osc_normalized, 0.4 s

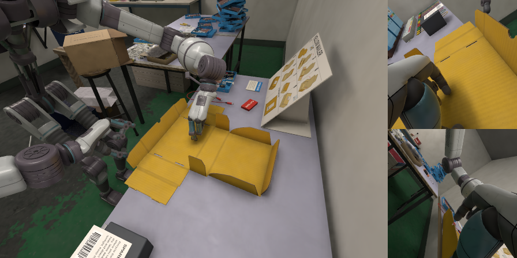R 475 -106 72, 38 53 -76, -12 84 53, 61, tips 21 2 153, 21 113 155, 8 54 93. L 689 68 18, 1 -1 -100, -3 100 -1, 41, tips 22 -17 147, 21 -102 149, 9 -54 93. Base. Camera 878 -413 533, -29 66 -70, 93 36 -5

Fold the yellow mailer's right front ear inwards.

[0.011, -0.024, -0.078, 0.113, -0.163, 0.044, -0.01, 0.000, 0.000, 0.000, 0.000, 0.000, 0.000, 0.000, 0.000, 0.000, 0.000, 0.000, 0.000, 0.000, 0.000, 0.000, 0.57, 0.000, 0.000, 0.000, -0.002, 0.007, -0.003, 0.000, 0.000, 0.000, 0.000, 0.000, 0.000]
